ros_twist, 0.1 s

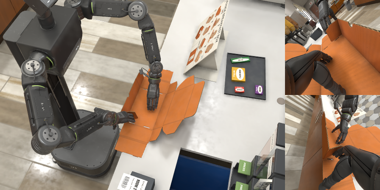R 412 -151 936, 0 0 -100, 59 80 0, 81, tips 13 -11 103, 17 87 105, 3 90 105, -11 90 102, -24 88 86. L 504 36 903, 1 -3 -100, -14 99 -3, 81, tips 12 10 103, 18 -89 104, 4 -89 105, -11 -90 102, -24 -88 86. Base. Camera 789 -848 2323, -20 53 -83, 95 30 -3

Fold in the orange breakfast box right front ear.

right_twist: {linear: {x: -0.098, y: 0.104, z: -0.030}, angular: {x: 0.00, y: 0.00, z: 0.00}}
right_gripper: {position: 0.081}
right_thumb: {thumb_x: 0.000, thumb_y: 0.000, thumb_z: 0.000}
right_index: {index_x: 0.000, index_y: 0.000, index_z: 0.000}
right_middle: {middle_x: 0.000, middle_y: 0.000, middle_z: 0.000}
right_ring: {ring_x: 0.000, ring_y: 0.000, ring_z: 0.000}
right_little: {little_x: 0.000, little_y: 0.000, little_z: 0.000}
left_twist: {linear: {x: 0.000, y: 0.000, z: 0.000}, angular: {x: 0.00, y: 0.00, z: 0.00}}
left_gripper: {position: 0.072}
left_thumb: {thumb_x: 0.000, thumb_y: 0.000, thumb_z: 0.000}
left_index: {index_x: 0.000, index_y: 0.000, index_z: 0.000}
left_middle: {middle_x: 0.000, middle_y: 0.000, middle_z: 0.000}
left_ring: {ring_x: 0.000, ring_y: 0.000, ring_z: 0.000}
left_little: {little_x: 0.000, little_y: 0.000, little_z: 0.000}
cmd_vel: {linear: {x: 0.000, y: 0.000}, angular: {z: 0.00}}
